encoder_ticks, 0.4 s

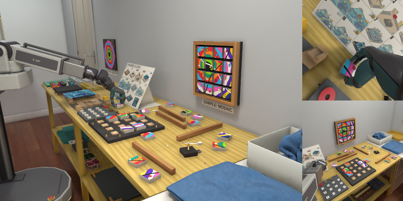R joints 17 73 109 33 -49 -60, 680 -99 827, 0 0 -100, 89 45 0, 46, tips 15 14 122, 24 75 123, 6 75 123, -8 29 71, -16 30 61. Torso joints 704. Base. Camera 530 -1751 1289, 21 94 -26, 97 -23 -4
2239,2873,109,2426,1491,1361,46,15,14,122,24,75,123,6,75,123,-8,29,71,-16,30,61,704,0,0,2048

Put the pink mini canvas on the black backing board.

2261,2941,91,2368,1464,1482,31,17,39,116,23,60,121,6,63,120,-8,28,66,-16,30,58,704,0,0,2048
